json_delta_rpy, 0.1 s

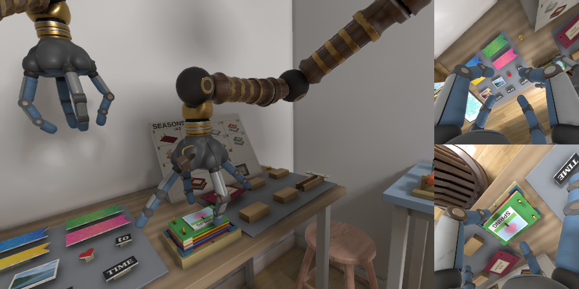R 426 254 885, 2 2 -100, 100 -4 2, 99, tips 0 -59 179, 146 0 158, 0 59 179, -146 0 158. L 622 462 1112, 5 -4 -100, 14 -99 4, 80, tips 0 49 179, 50 0 179, 0 -50 179, -50 0 179. Base. Camera 32 482 1125, 79 -58 -19, -60 -80 -8

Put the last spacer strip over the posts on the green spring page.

{"right": {"position": {"x": -0.7, "y": -18.1, "z": 2.7}, "rotation": {"roll": 2.4, "pitch": -2.0, "yaw": 0.0}, "grip": 0.51}, "left": {"grip": 0.30, "thumb": {"thumb_x": 0.0, "thumb_y": -3.6, "thumb_z": 0.0}, "index": {"index_x": -3.3, "index_y": 0.0, "index_z": 0.0}, "middle": {"middle_x": 0.0, "middle_y": 3.3, "middle_z": 0.0}, "ring": {"ring_x": 3.3, "ring_y": 0.0, "ring_z": 0.0}}}
